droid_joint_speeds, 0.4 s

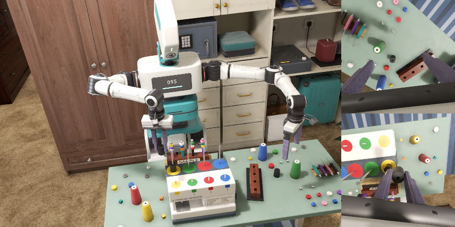R joints 118 23 -107 85 -64 87 -107, 489 -100 347, 0 0 -100, -26 -96 0, 30. L joints 90 67 -87 73 -91 93 -129, 491 507 238, 0 0 -100, 70 -71 0, 128. Torso joints 396. Base. Camera 1663 -105 1270, -84 5 -54, 11 99 -9

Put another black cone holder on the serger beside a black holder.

[0.04, -0.59, 0.12, -0.39, 0.16, 0.07, 0.23, 0.82, 0.00, 0.00, 0.00, 0.00, 0.00, -0.01, 0.00, 0.00, 0.002, 0.000, 0.000, 0.000]
